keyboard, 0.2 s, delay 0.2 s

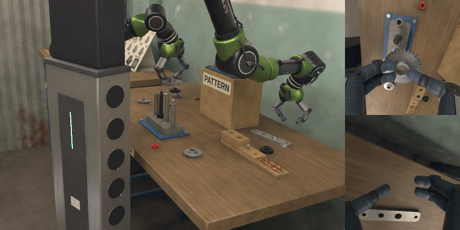R 468 484 1379, 13 99 -1, 82 -12 -57, 40, tips 0 -29 129, 12 28 130, -12 28 130. L 9 335 1380, 1 100 0, 85 0 52, 17, tips 0 16 128, 12 -18 131, -12 -18 131. Base. Camera 529, 1 32 95, 100 -3 0

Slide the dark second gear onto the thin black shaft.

R> a16 r3 w22 k1 e5 j6 L> a2 f2 s3 x15
